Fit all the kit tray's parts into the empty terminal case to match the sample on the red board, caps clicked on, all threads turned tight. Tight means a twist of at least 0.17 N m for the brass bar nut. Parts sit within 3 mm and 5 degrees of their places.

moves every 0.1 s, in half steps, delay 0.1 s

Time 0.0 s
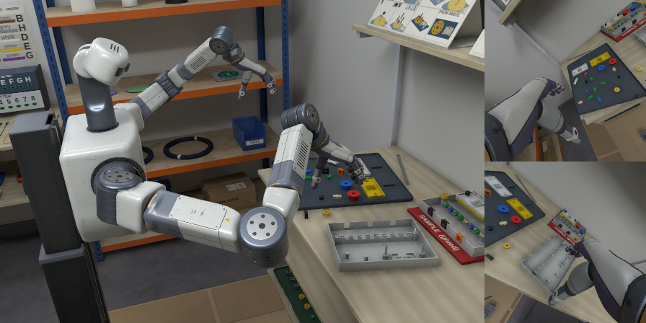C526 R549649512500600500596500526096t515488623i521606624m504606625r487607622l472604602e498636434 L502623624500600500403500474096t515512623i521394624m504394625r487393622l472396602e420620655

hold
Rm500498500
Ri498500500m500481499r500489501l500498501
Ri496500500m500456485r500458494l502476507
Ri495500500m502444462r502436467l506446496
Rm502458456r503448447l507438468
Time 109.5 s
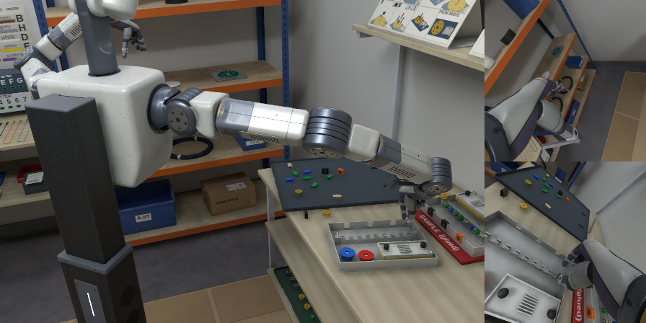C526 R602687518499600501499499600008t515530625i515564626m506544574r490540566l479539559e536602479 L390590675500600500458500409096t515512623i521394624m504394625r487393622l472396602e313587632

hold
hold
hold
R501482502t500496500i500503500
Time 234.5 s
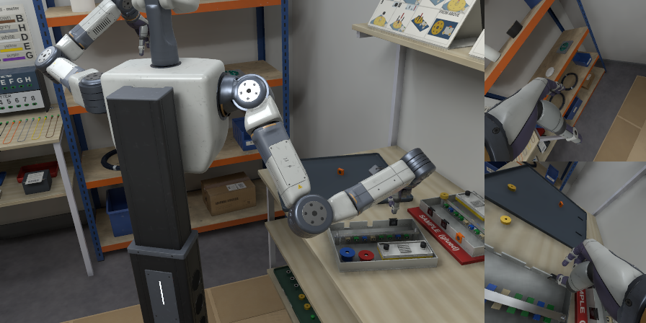C526 R598686539499600503508497600011t515529624i515565625m507544568r490541561l478540555e528656481 L402590682500600500475500403096t515512623i521394624m504394625r487393622l472396602e334587626

R466486632498532501500m499501503l501500504e506534550
R467494634498534501500m499500502r500500502e506538560
R466500632500536500500m500500502r500500502
R466498632500538500500r500500502
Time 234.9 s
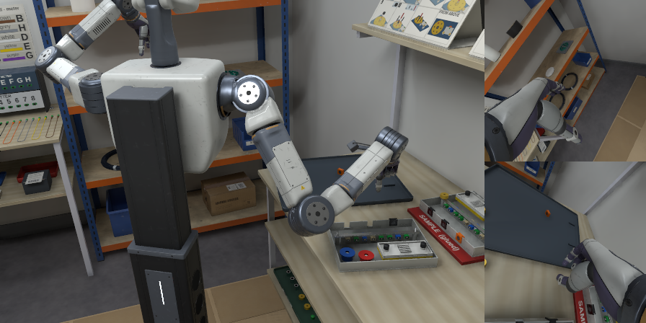C526 R592681563499600502528499596011t515529624i515565625m506543573r490541563l479539559e530661490 L402590682500600500475500403096t515512623i521394624m504394625r487393622l472396602e334587626

R464500633500540500500m500500501r500500502
R466498632500540500500
R465500635499538498500e509534616
R467500634499536498500
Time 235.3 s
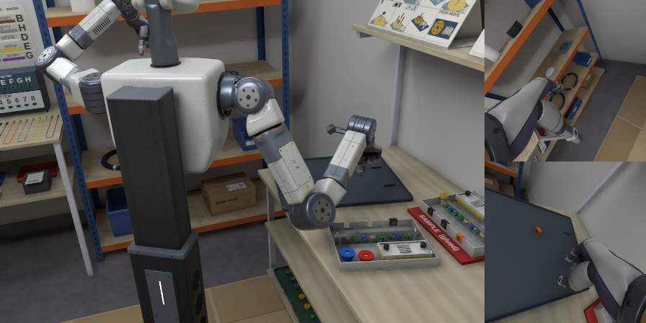C526 R586681589499600501552499585011t515529624i515565625m506543574r490541565l479539560e533668506 L402590682500600500475500403096t515512623i521394624m504394625r487393622l472396602e334587626

R466506632499534498500
R468516627498530501500
R474538601498524501500
R482556569499518498500
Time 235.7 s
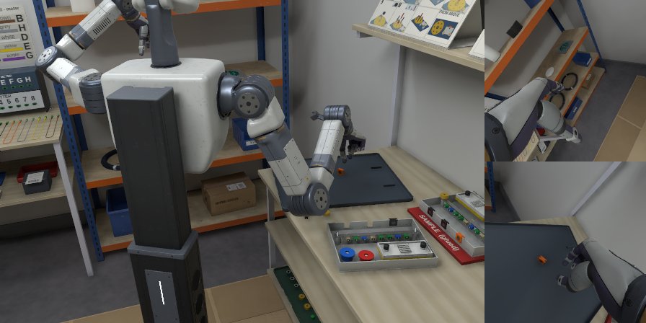C526 R579682615500600500570500571011t515529624i515565625m506543574r490541566l479539560e533672531 L402590682500600500475500403096t515512623i521394624m504394625r487393622l472396602e334587626

R490560533501512497500
R497550508
R501530497500502500500
hold
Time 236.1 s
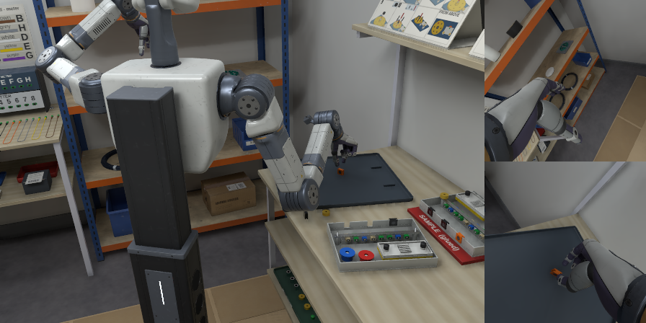C526 R577692625500600500577500564011t515529624i515565625m506543574r490541566l479539560e528674537 L402590682500600500475500403096t515512623i521394624m504394625r487393622l472396602e334587626

hold
hold
R500510500
R500520500
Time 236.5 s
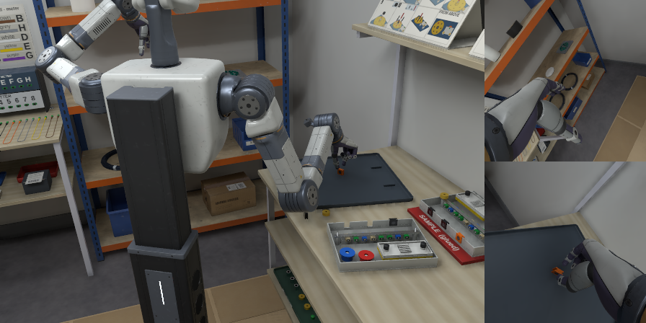C526 R577694624500600500577500564011t515529624i515565625m506543574r490541566l479539560e528674537 L402590682500600500475500403096t515512623i521394624m504394625r487393622l472396602e334587626

R500526500
R500522500
R500516500
R500512500
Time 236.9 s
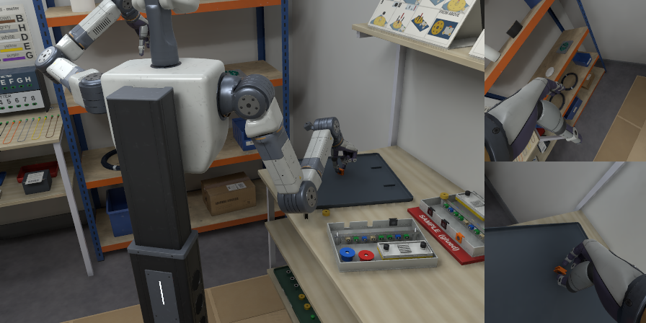C526 R577698624500600500577500564011t515529624i515565625m506543574r490541566l479539560e526675536 L402590682500600500475500403096t515512623i521394624m504394625r487393622l472396602e334587626

R500506500
hold
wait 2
Rt500504500i500495500
hold
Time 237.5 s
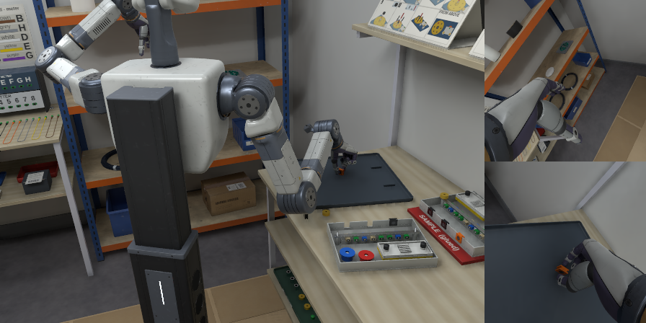C526 R577700624500600500577500564011t515529624i515565625m506543574r490541566l479539560e526675536 L402590682500600500475500403096t515512623i521394624m504394625r487393622l472396602e334587626

Rt500504500i501494500
Rt500504500i501494500
hold
Rt500503500
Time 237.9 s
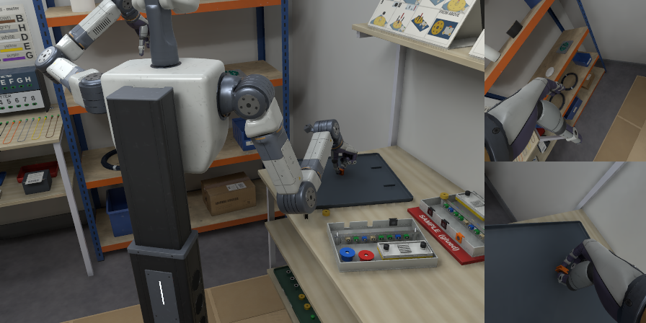C526 R577700624500600500577500564003t515533624i516559626m506543574r490541566l479539560e526675536 L402590682500600500475500403096t515512623i521394624m504394625r487393622l472396602e334587626

Rt500501500i500497499
Rt500506498i501492497m500500499r500500499l500500499
Rt501511496i502487495m500500497r500500497l500500497
Rt501514495i502487495l501500497
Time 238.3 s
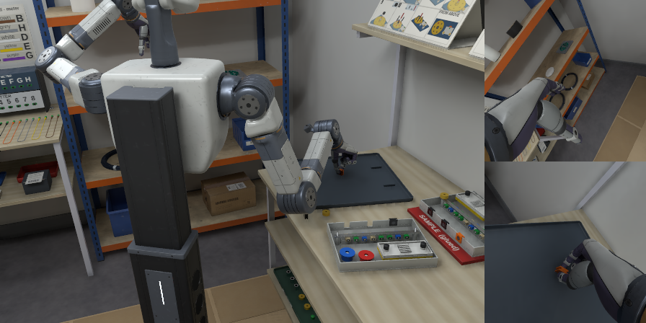C526 R577700624500600500577500564000t515535624i516556625m506543574r490541565l479539559e526675536 L402590682500600500475500403096t515512623i521394624m504394625r487393622l472396602e334587626

R500488500i502487495m500500497r500500497
R500466500m500500497r500500497l501501497
R499436494500496500500t502513496m500500497
R499412483501490502500m500500497r500500497
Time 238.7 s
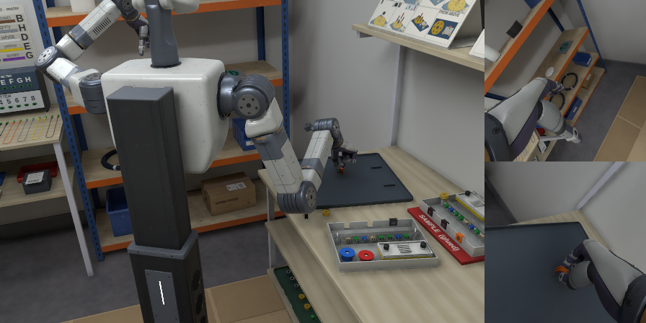C526 R577697624500600500577500564000t515536624i516555625m506544570r490540562l479539556e527675536 L402590682500600500475500403096t515512623i521394624m504394625r487393622l472396602e334587626

R495412452501482502500m500500497r500501497l500500498
R489432413500474500500
R483460379500468500500m500500497r500501497l500500498
R481482365500464500500
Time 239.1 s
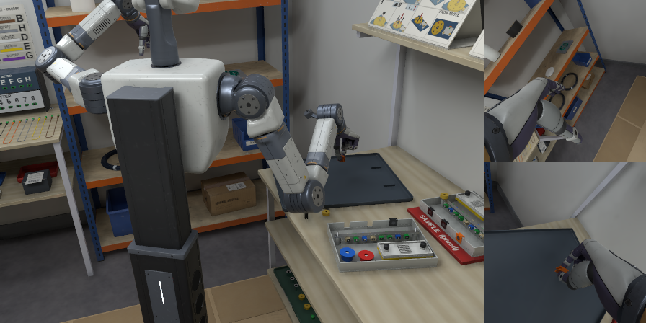C526 R576681616500600501569500572000t515536624i516555625m506544567r490541558l479540553e532673531 L402590682500600500475500403096t515512623i521394624m504394625r487393622l472396602e334587626

R481494360498462501500m500500497r499501498l500501498
R481500360498460501500
R481502360499460503500
R480502358501460502500m500501499r500501500l500501500e442456370
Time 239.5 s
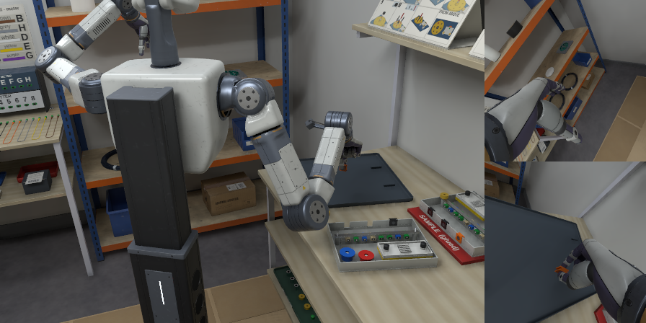C526 R572679589501600500549500587000t515536624i516555625m506544564r490542556l478541551e528669503 L402590682500600500475500403096t515512623i521394624m504394625r487393622l472396602e334587626

R481500360500460500500e435450384
R481500360500460500500e431446397
R483504359498462501500e429440406
R482512364499466503500e427444422
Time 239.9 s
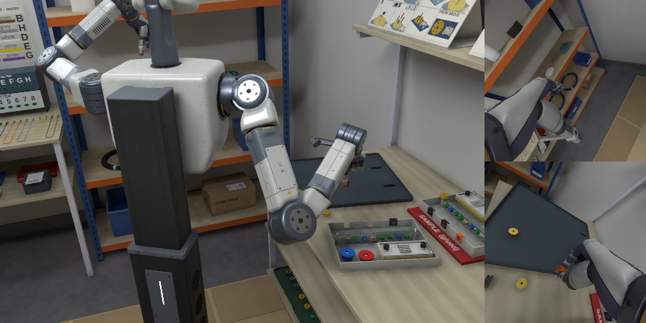C526 R568679562501600501523499597000t515536624i516555625m506545563r490543556l478542551e515660480 L402590682500600500475500403096t515512623i521394624m504394625r487393622l472396602e334587626

R483526381501472502500e432456444
R487546405500478500500
R492558442498484501500
R498556475498490501500
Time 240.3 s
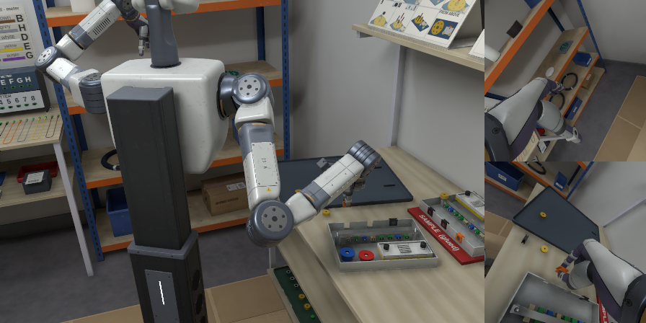C526 R564683538500600501504499600000t515536624i516555625m506545563r490543556l478542551e501651468 L402590682500600500475500403096t515512623i521394624m504394625r487393622l472396602e334588626

R500542496
hold
hold
hold
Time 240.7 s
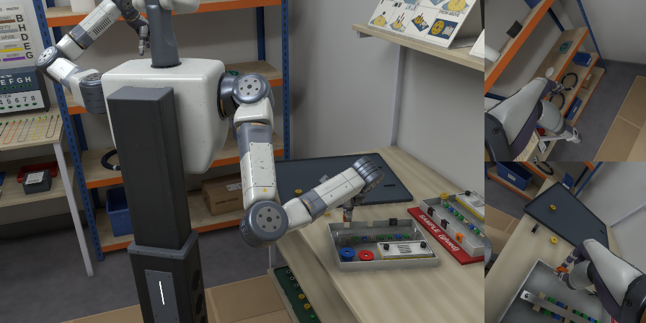C526 R564692535500600501499499600000t515536624i516555625m506545563r490543556l478542551e499651468 L402590682500600500475500403096t515512623i521394624m504394625r487393622l472396602e334587626

hold
R500500500502506499500
R499502503502512499500
R499504503502510499500
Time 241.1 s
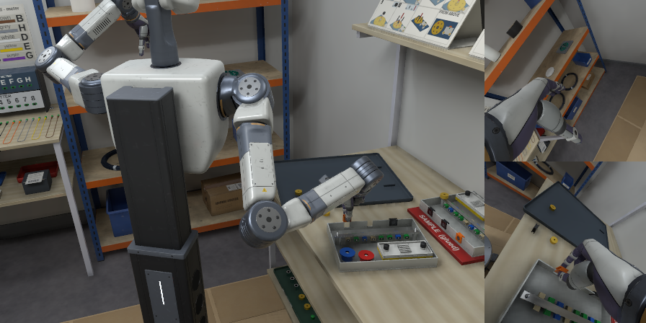C526 R564692535500600501500499600000t515536624i516555625m506545563r490543556l478542551e498651468 L402590682500600500475500403096t515512623i521394624m504394625r487393622l472396602e334587626

hold
R500504500500502500500
R500506500
R500508500
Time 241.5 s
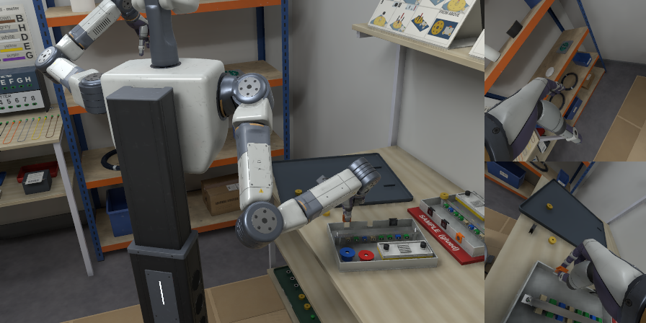C526 R564693536501600501505498600000t515536624i516555625m506545563r490543556l478542551e496652469 L402590682500600500475500403096t515512623i521394624m504394625r487393622l472396602e334587626

R500506500
R500508500
R500512500
R500500500
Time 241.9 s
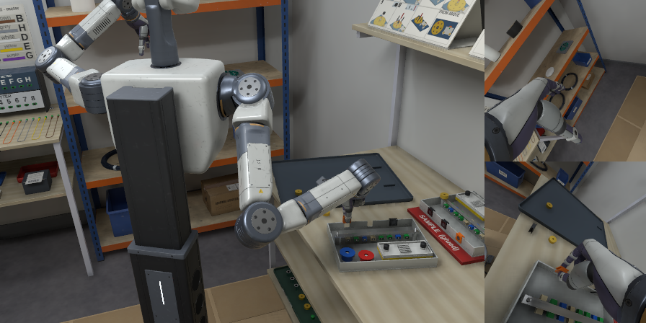C526 R564693536501600502506498600000t515536624i516555625m506545563r490543556l478542551e496652470 L402590682500600500475500403096t515512623i521394624m504394625r487393622l472396602e334587626

hold
hold
hold
hold
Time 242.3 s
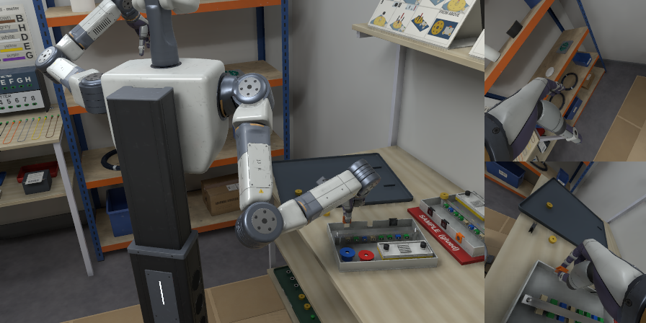C526 R564693536500600501506499600000t515536624i516555625m506545563r490543556l478542551e496652469 L402590682500600500475500403096t515512623i521394624m504394625r487393622l472396602e334588626

hold
hold
R499498498
R499498498503502501500
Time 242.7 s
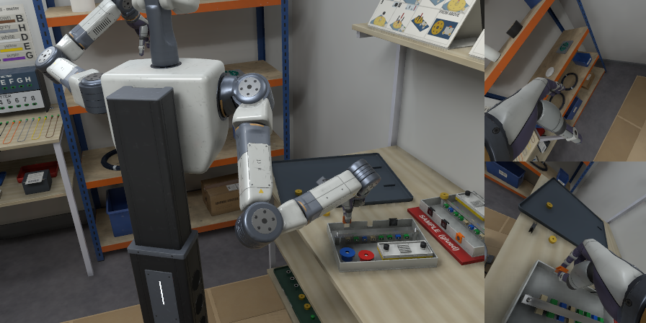C526 R564693536500600501506499600000t515536624i516555625m506545563r490543556l478542551e496652469 L402590682500600500475500403096t515512623i521394624m504394625r487393622l472396602e334587626

hold
R500504500
hold
R500506500
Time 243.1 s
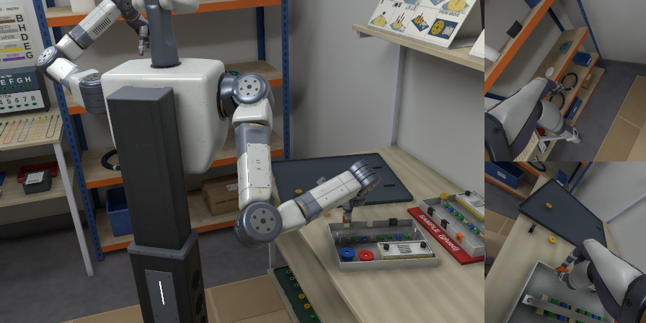C526 R564693536500600503506497600000t515536624i516555625m506545563r490543556l478542551e496652469 L402590682500600500475500403096t515512623i521394624m504394625r487393622l472396602e334587626

R500508500
R500510500
R500510500
R500510500
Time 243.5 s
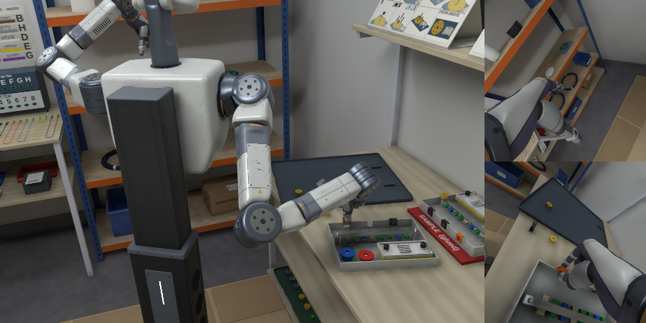C526 R564695536500600503506497600000t515536624i516555625m506545563r490543556l478542551e495653470 L402590682500600500475500403096t515512623i521394624m504394625r487393622l472396602e334587626

R500512500
R500512500
R500508500t503513496i502488496
R500506500
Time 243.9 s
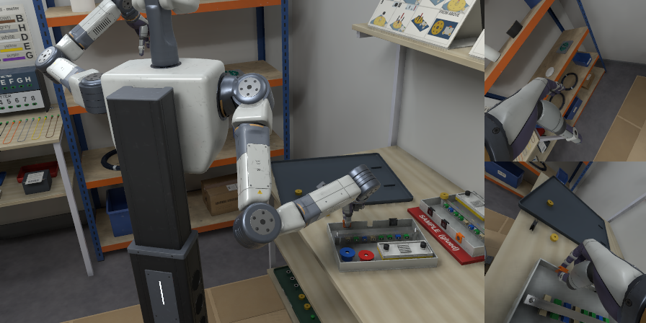C526 R564697536500600503506497600000t515536624i516555625m506545563r490543556l478542551e495653470 L402590682500600500475500403096t515512623i521394624m504394625r487393622l472396602e334587626

hold
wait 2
Rt501508497i501492497
R500498500t500501500i500499500
R500496500t500498500i500502500
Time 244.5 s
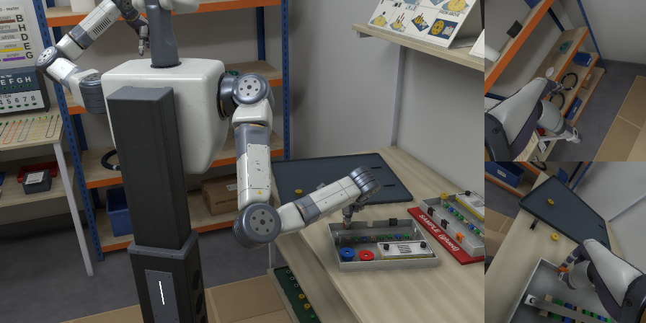C526 R564698536500600503506497600000t515536624i516556626m506545563r490543556l478542551e495654471 L402590682500600500475500403096t515512623i521394624m504394625r487393622l472396602e334587626

R500492500t500496500i499504500
R500478500
R500462500500496500500
R499452503499482498500i499503500m500501503r500499504l500500502
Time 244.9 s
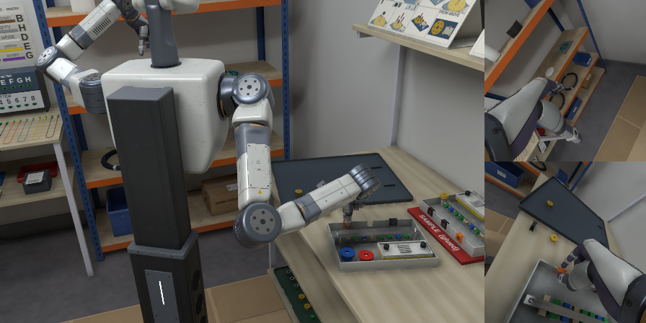C526 R564695536500600503506497600005t515532624i516560626m506545563r490543556l478542551e495653470 L402590682500600500475500403096t515512623i521394624m504394625r487393622l472396602e334588626

R496452506497468499500i500502500m500500505l501498505
R494458516498454501500i500502500m500497506r500497504l500499503
R490464522498448501500m500499506r500499505l501498505
R487472525498452501500m500501504r500499505
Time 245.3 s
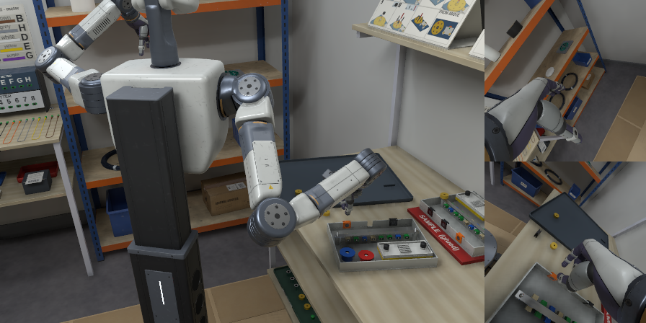C526 R563686538500600502483498598006t515532624i516562626m507543568r490541561l478540555e504649467 L402590682500600500475500403096t515512623i521394624m504394625r487393622l472396602e334587626

R486476528498460501500m500501504
R486480528498472501500r500500502l500500502
R489482524498484501500r500500501
R491490515m500500501r500500501l500500501
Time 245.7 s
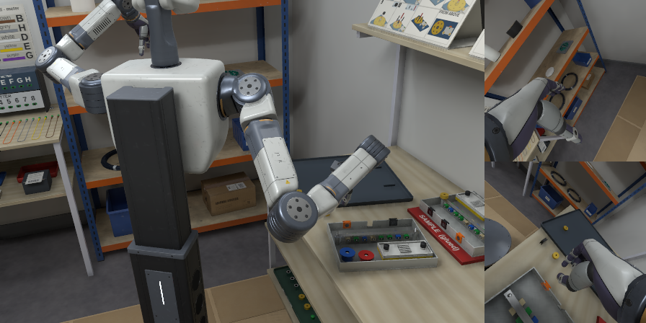C526 R560681543500600500458500591007t515532624i516563626m507544573r490540565l479539559e517646467 L402590682500600500475500403096t515512623i521394624m504394625r487393622l472396602e334587626

R496496506500498500500m500500501
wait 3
R501500502
B500500499
R500500504500498500500 B500500498
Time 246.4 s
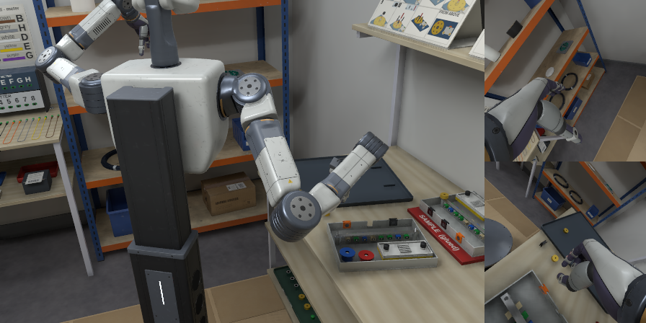C526 R559680544500600500458500591007t515532624i516563626m507544574r490540566l479539559e518646467 L402590682500600500475500403096t515512623i521394624m504394625r487393622l472396602e334587626

R501500506 B500500496
R500500509 B500500496
R500500509500498500500 B500500495
R498500512 B500501494
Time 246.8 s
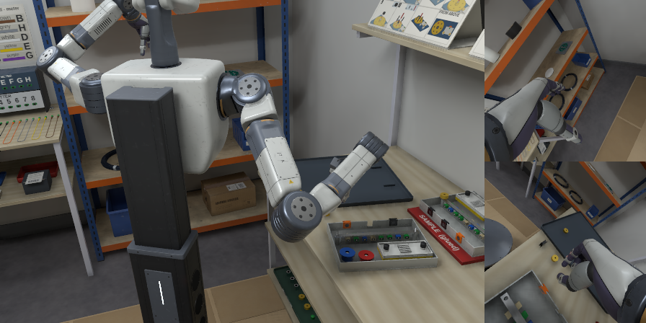C526 R560680544500600500458500591007t515532624i516563626m507544574r490540566l479539559e518646467 L403590682500600500474500404096t515512623i521394624m504394625r487393622l472396602e335587627

R498500512500496500500 B500501493
R499500513 B500500492
R500500515500496500500 B500500492
R501500517500496500500 B500500491
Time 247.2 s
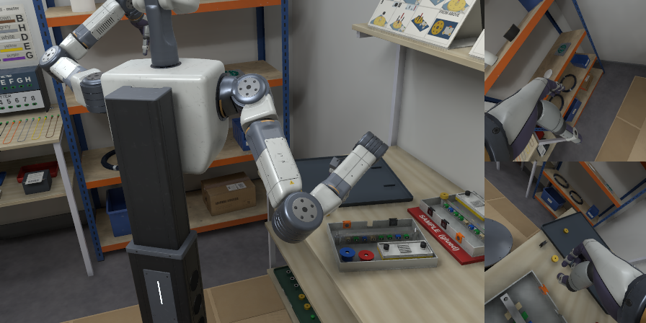C526 R559680544500600500457500590007t515532624i516563626m507544574r490540566l479539559e519646466 L406590683500600500472500404096t515512623i521394624m504394625r487393622l472396602e337587629

R500500520500496500500 B499500489
R496500521500496500500 B499501488
R496500521500494500500 B500501488
R498500525500494500500 B500501488
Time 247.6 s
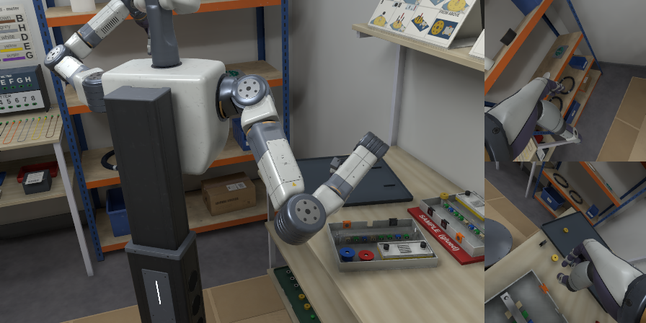C526 R560680544500600500458500591007t515532624i516563626m507544574r490540566l479539559e520647465 L411590683500600500469500405096t515512623i521394624m504394625r487393622l472396602e340587632

R499500527500494500500 B500500486
R499500527501494502500 B499500485
R499500527501494502500 B500500485
R499500527500494500500 B500501485
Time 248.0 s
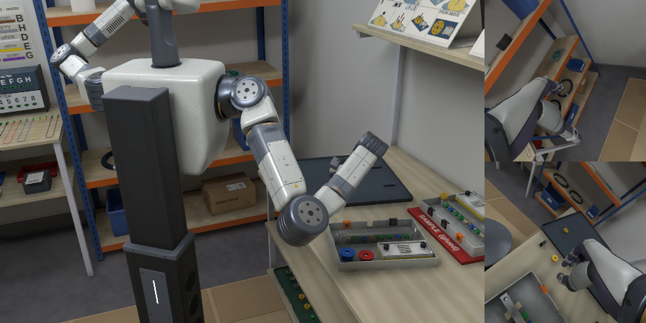C526 R560680544500600500457500590007t515532624i516563626m507544574r490540566l479539559e521647464 L417590685500600500465500406096t515512623i521394624m504394625r487393622l472396602e344587635

R496500532500492500500 B499501483
R495500533500492500500 B499501482
R496500532502492499500 B500501482
R497500534502492499500e525510522 B500501481
